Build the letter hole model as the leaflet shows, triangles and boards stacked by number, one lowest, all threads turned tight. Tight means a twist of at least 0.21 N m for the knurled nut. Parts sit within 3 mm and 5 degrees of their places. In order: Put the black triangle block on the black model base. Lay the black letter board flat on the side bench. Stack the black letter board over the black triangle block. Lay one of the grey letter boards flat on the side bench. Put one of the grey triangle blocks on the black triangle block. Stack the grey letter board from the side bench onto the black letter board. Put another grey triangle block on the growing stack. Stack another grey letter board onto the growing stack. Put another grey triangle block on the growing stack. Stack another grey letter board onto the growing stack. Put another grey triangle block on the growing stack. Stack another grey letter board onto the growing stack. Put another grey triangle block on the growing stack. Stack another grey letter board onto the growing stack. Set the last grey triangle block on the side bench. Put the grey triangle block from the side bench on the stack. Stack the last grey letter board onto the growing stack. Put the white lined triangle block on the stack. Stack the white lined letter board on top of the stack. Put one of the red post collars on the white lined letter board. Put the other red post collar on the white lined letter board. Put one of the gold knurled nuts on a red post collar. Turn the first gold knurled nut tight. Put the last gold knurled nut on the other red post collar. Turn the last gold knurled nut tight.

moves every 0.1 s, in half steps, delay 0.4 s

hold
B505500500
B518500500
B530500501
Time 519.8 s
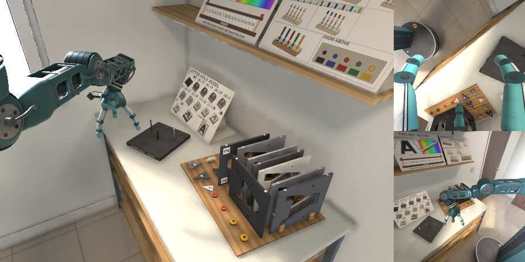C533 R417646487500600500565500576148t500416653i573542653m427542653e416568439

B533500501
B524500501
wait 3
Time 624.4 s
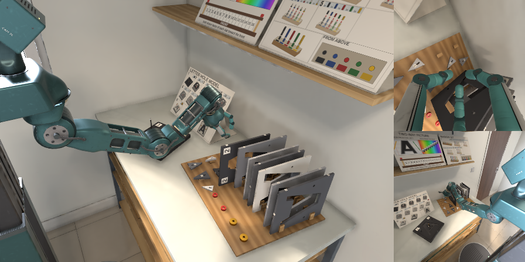C533 R530664504556581519572464441030t500476652i520511653m480512652e460644457

R519476476499518513500
R519476476500518511500
R517474475502518512500
R515476474502518512500
R514476473500518511500
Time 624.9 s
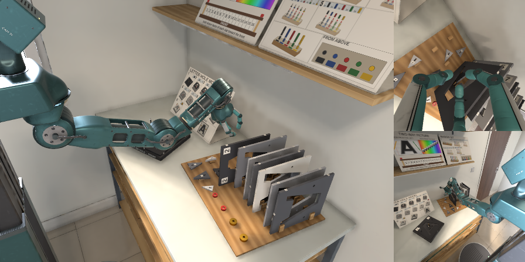C533 R535658498549587511566472430030t500476652i520511653m480512652e465635455

R514478471499518513500
R513482469499518513500
R512486468499518513500
R508490466500518511500
R508490466500518511500
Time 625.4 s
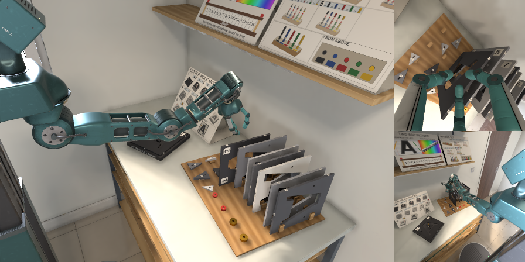C533 R539652491540591504556479420030t500476652i520511653m480512652e470624453

R506492470498514510500
R504494476499512508500
R501498487
hold
hold
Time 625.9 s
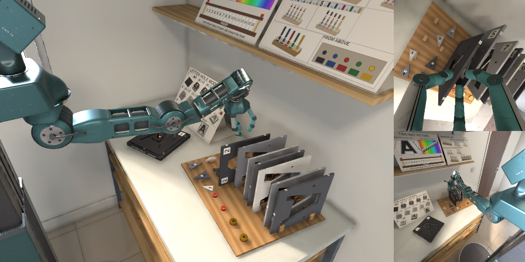C533 R542649482530595497544484412030t500476652i520511653m480512652e473614449

hold
hold
R500498496499502502500
R501496492498504504500
R501496492499504502500
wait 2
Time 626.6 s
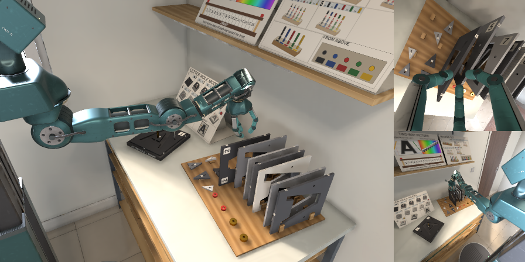C533 R542648480527596495541484410030t500476652i520511653m480512652e474611448

hold
hold
R502530501
R502558501
R502552501
R502530501
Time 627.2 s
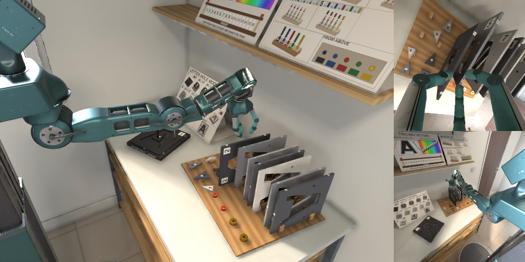C533 R542648479526597494539484409030t500476652i520511653m480512652e474609447

R502518501
R500516500
R498512504
R497510507
R496508509
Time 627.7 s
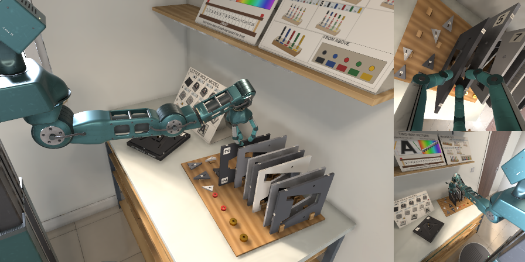C533 R542658479525597494539484409030t500476652i520511653m480512652e474616447

R496508509
R496508509
R496508509
R498508510
R499506508
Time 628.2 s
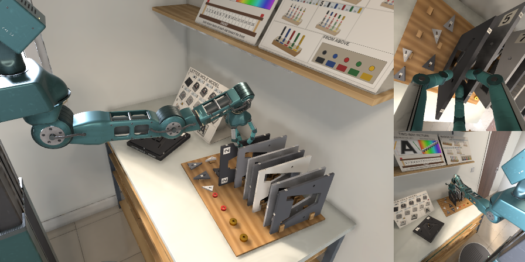C533 R542661480526597494539484409030t500476652i520511653m480512652e473618448

R498504504
hold
hold
hold
Rt500505500i495497500m504498500
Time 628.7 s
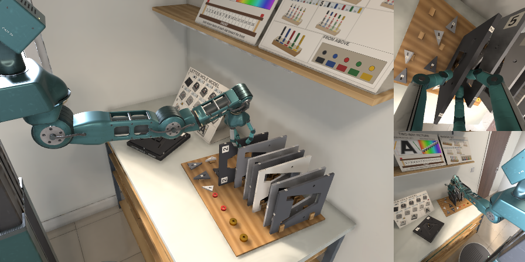C533 R541663482526596494539484409030t500476652i520511653m480512652e472619449

hold
Rt500505500i495497500m504498500
Rt500505500i495497500m504497500
Rt500505500i495497500m504497500
Rt500505500i495497500m504497500
Rt500501500i494497499m505497500
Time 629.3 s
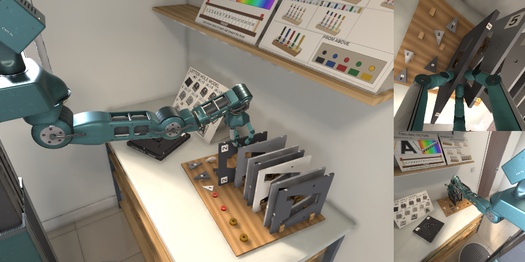C533 R541663482526597494539484409022t500481652i516509653m483510652e472619449

Rt500499500i494496499m505497500
Ri493496499m501500500
Ri494496499
Rt500509496i491495494m509495495
Rt500522488i476486480m525486482
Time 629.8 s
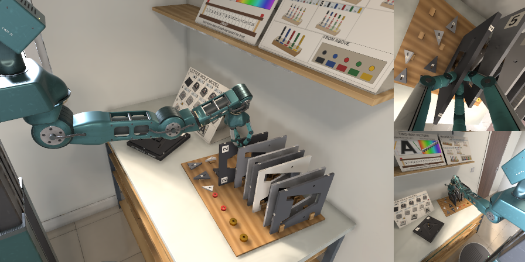C533 R541663482526597494539484409012t500485653i512507654m488507653e472619449

Rt500532479i466480465m535480468
Rt500534476i464479462m535480465
Ri465480464
Rt500533477i465480463
R499498502
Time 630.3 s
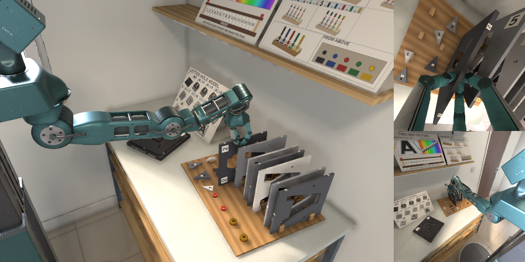C533 R541663482525597494539484409004t500484653i506503652m493504651e472619449

hold
hold
R496498509
R492500518
R491500522
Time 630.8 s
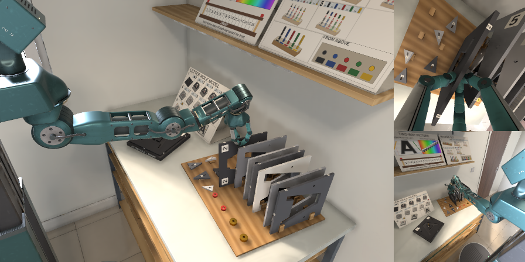C533 R541663482525597494539484409002t500485652i505503651m495503650e472619449

R491500522
R491500522
R489500519
R492490514
R497478507
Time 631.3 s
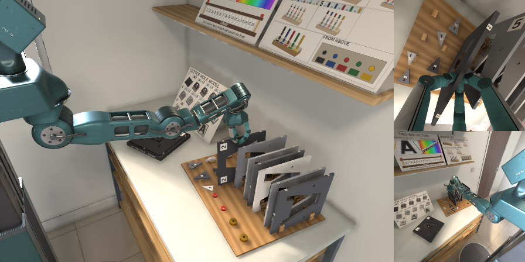C533 R540663485525597494539484409002t500485652i505503651m495503650e472620451

R498456506
R497442507m533481467
R498456506
hold
hold
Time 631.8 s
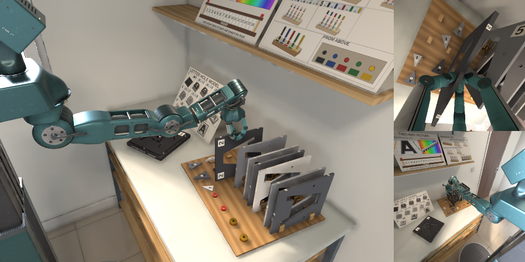C533 R538661490526596494539484409002t500485652i505503651m495503650e471619453

R500500500
hold
hold
R498488504503502499500
R498476506508504497500
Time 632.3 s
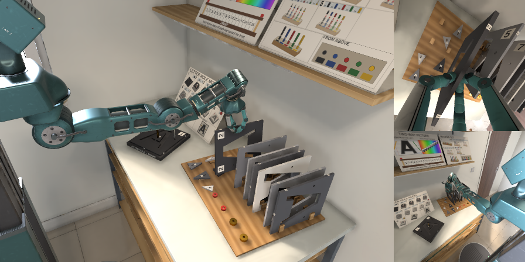C533 R537653491525597494539484409002t500485652i505503651m495503650e471614454

R492462508512506492500
R484456506513508490500
R477452508513508490500
R472454503513508490500
R470462500513506490500
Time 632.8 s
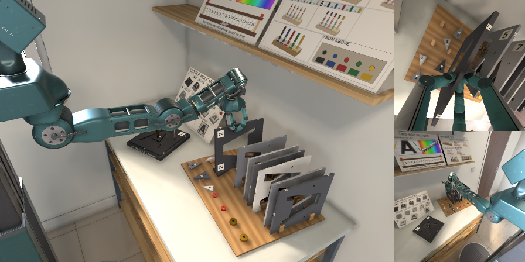C533 R537651492526596496538486408002t500485652i505503651m495503650e471615454

R472470499511504494500
R479478498509502495500
R484484497504502495500
R490492498
hold
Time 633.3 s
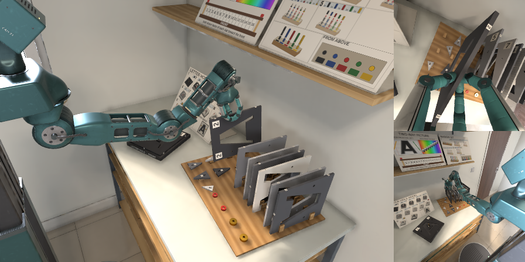C533 R531639493536593507530496405002t500485652i505503651m495503650e469628453

hold
R500498500
B499500500
B493500500
B482500500
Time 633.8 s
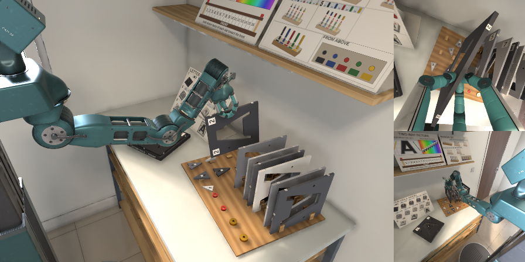C533 R528636493538592509529498404002t500485652i505503651m495503650e468630453

B468500500
B456500500
B447500499
B441500499
B438500499
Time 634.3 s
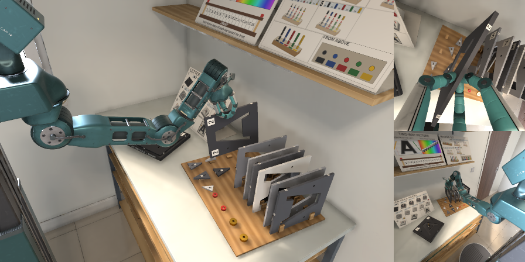C533 R526637492537592509529498404002t500485652i505503651m495503650e465629451

B437500500
B440500500
B445500499
B454500499
B464500500
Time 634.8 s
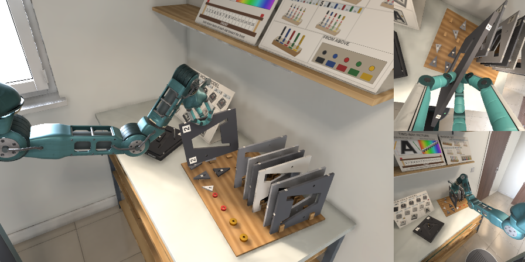C533 R500636477538592509529498404002t500485652i505503651m495503650e441629437

B477500500
B490500500
hold
hold
hold
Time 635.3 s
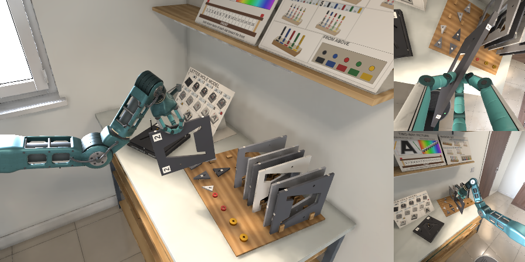C533 R474635462538592509529498404002t500485652i505503651m495503650e415629423

hold
hold
R503520497491496496500
R513544499482492490500
R516554503477490488500
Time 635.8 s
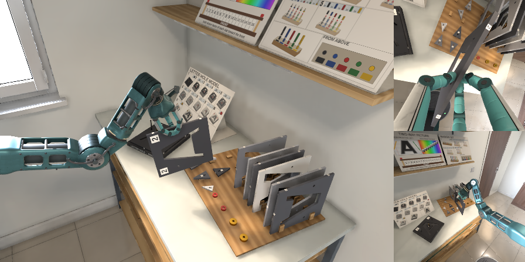C533 R475636463538592509529498404002t500485652i505503651m495503650e415629423

R513550501476486485500
R509546499476484485500
R510546498476484485500
R511538500478482484500
R511532500480478485500
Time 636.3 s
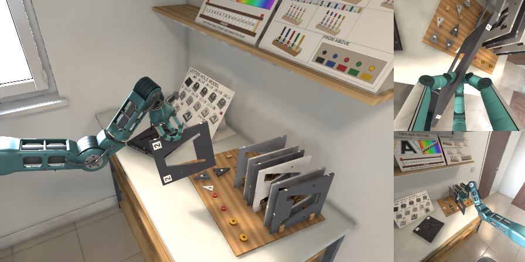C533 R477645462544590500534483407002t500485652i505503651m495503650e412634425

R508528501480478485500t500533478
R506526500481478483500
R506518502485476483500
R506514502487474484500
R506512502487474486500
